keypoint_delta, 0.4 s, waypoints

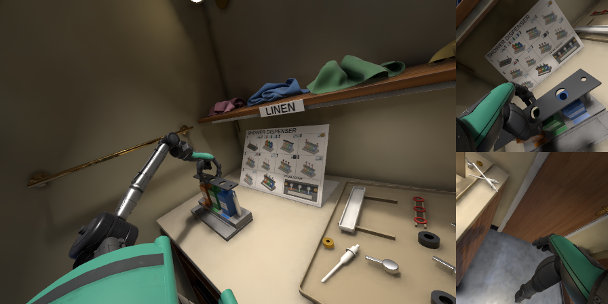R 371 348 -166, 0 100 0, 91 0 41, 96, tips 15 -12 123, 21 106 124, 4 106 125, -13 107 122, -28 104 102. L -143 271 646, 1 100 1, -80 1 -60, 43, tips 15 -17 124, 24 -75 125, 6 -75 125, -10 -43 56, -22 -42 51. Base. Head 67 9. Camera 441, -8 27 96, 96 27 0

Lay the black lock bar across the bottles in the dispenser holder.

R500500500 L501508498511500514487499497t502480496i499510498m500509498r500500500l501501501 B500500500 E500500
